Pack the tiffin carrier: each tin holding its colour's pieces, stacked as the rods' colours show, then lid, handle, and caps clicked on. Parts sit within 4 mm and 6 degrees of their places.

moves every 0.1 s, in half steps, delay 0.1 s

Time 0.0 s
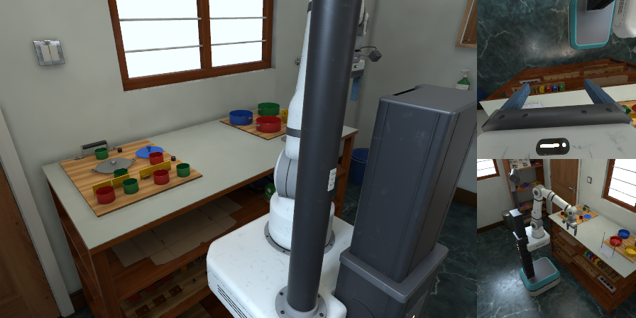C526 R585565490501600501421501438110e545480410

hold
B500500499
B500500495
B500500489
B500500480
B500500472
R502500500 B500500464
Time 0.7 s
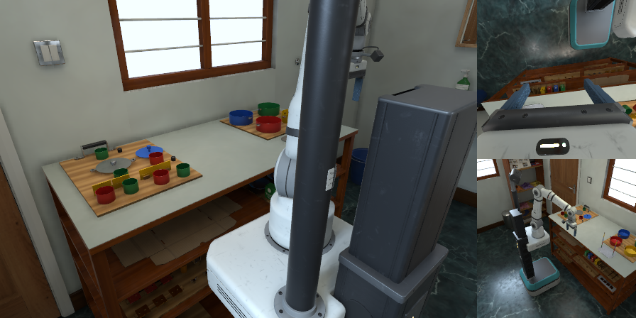C526 R587565489501600501420501440110e546480410

B500500457
B500500450
R500500498 B500500443
B501500436
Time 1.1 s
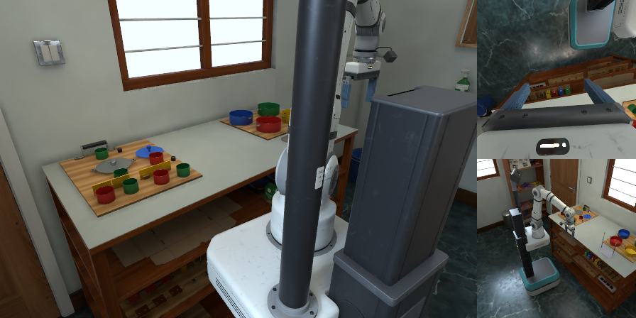C526 R597565485501600501415501447110e548480410

B501500429
B500500423
R500500500 B500500417
B500500411
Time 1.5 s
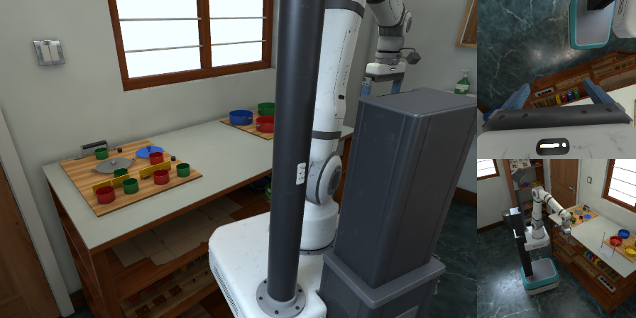C526 R611565476501600501409501459110e552480409

R502500500 B501499406
B500500400
B500500395
R500500498500502500500 B500499390
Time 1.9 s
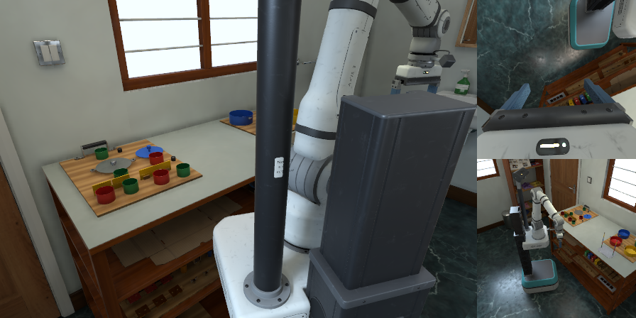C526 R628565461501600501403501478110e557480407

B500500388
R498498496 B500500382
B503497380
B500502383
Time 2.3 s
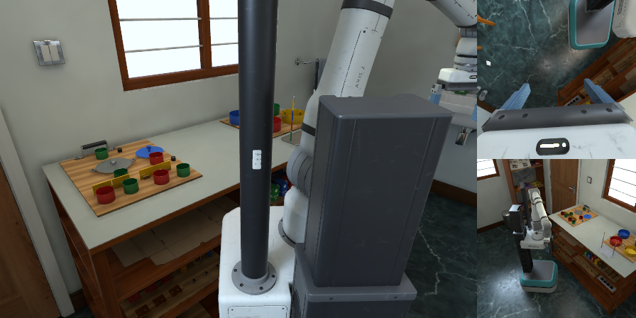C526 R647565439501600500400501503110e564480403

B498503383
B501497387
B500499386
B497504387
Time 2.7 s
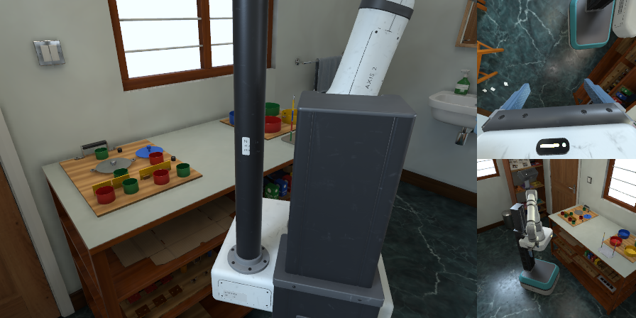C526 R660566411500600500404500529110e570480398

B501498390
B502497389
B499503395
B500501392
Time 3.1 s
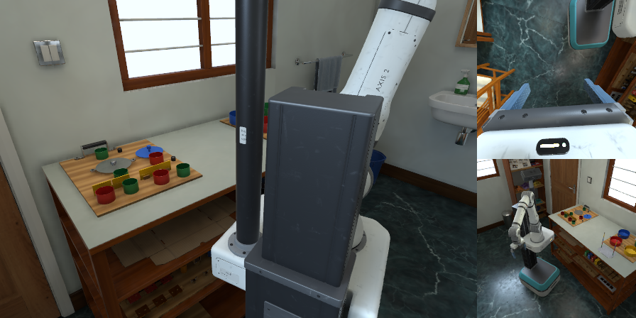C526 R661565376501600500417501556110e573480389

B501497392
B498502395
B499502395
B502496401
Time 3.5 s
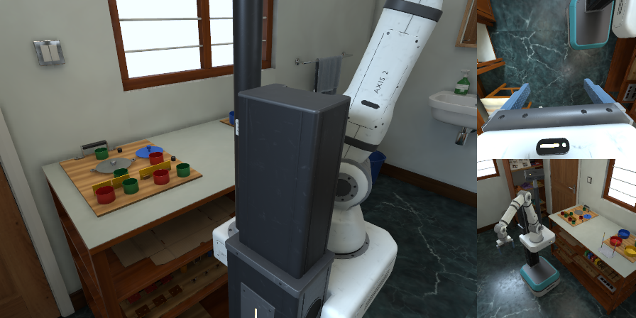C526 R655564346502600499434502575110e575480381

B500500405
B498503408
R486490505 B501498414
B500499415
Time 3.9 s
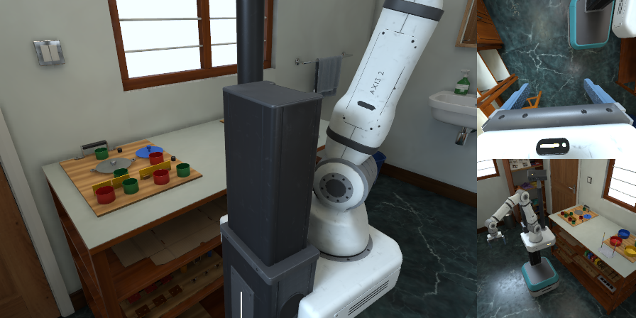C526 R647564325502600499450502586110e575480376

B498502420
B500499423
B502498427
B501501434
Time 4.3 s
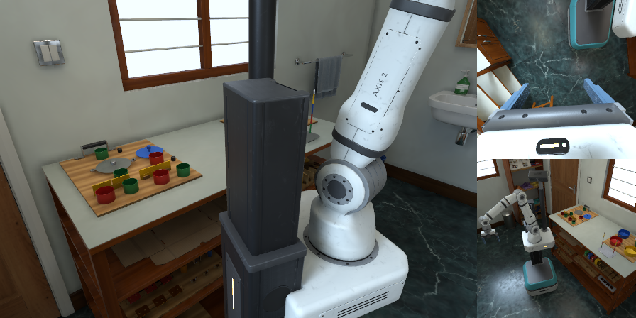C526 R638565307501600499466501594110e574479370

B501501436
B501499441
B499501446
R496498504 B498501452
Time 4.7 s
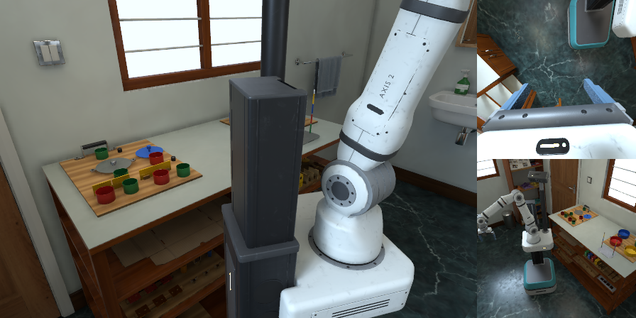C526 R629566296500600500478500598110e573480366

B500500460
R506504496500498500500 B500500467
R502500500 B500501473
B500500480
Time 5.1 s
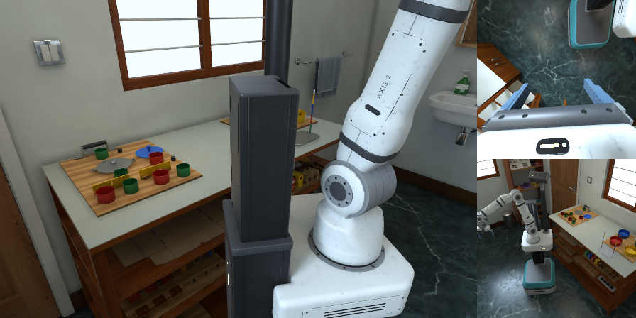C526 R621566290500600499485501599110e571480364

R502500500 B501500487
B501500495
R500500502 B502500503
B504500510
